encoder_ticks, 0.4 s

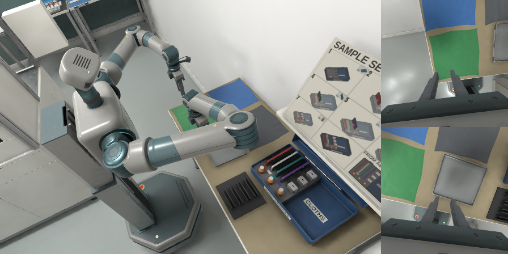R joints 99 24 -108 130 84 -75 101, 437 -62 121, 6 0 -100, 10 -99 1, 38. L joints 91 56 -90 133 90 -90 77, 453 258 167, 1 0 -100, 0 -100 0, 38. Torso joints 705. Base. Camera 239 -775 1078, 13 63 -77, 90 -40 -18
3179,2318,821,3528,3002,1198,3192,38,3081,2685,1027,3558,3075,1019,2921,38,705,0,0,2048

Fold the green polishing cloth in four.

3129,2150,846,3469,3004,1192,3343,38,3019,2767,987,3672,2985,1055,2956,38,703,0,0,2048
